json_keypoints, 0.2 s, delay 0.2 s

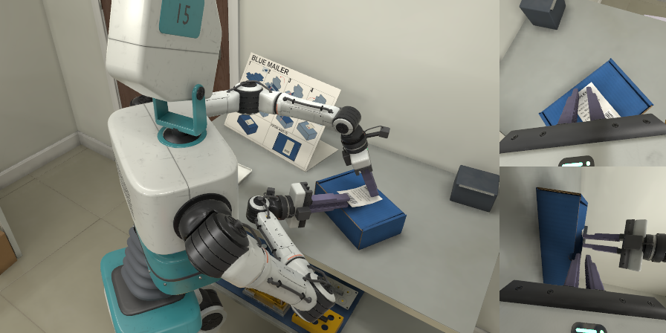R 519 -10 98, 98 -16 -10, 11 0 99, 12. L 632 0 94, 37 -21 -91, -49 -87 0, 20. Base. Camera -129 -754 951, 34 72 -61, 91 -42 1
{"right": {"points": [401.4, 8.7, 110.5, 517.5, -10.5, 82.0, 520.9, -10.4, 114.0]}, "left": {"points": [587.4, 24.8, 202.2, 622.3, -17.4, 93.5, 641.7, 17.7, 93.6]}, "base": [0.0, 0.0, 0.000]}

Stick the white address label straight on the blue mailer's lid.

{"right": {"points": [350.8, -32.4, 126.7, 468.3, -35.3, 97.9, 471.8, -34.8, 129.8]}, "left": {"points": [588.5, 25.7, 197.4, 622.9, -16.6, 88.6, 642.4, 18.6, 88.5]}}
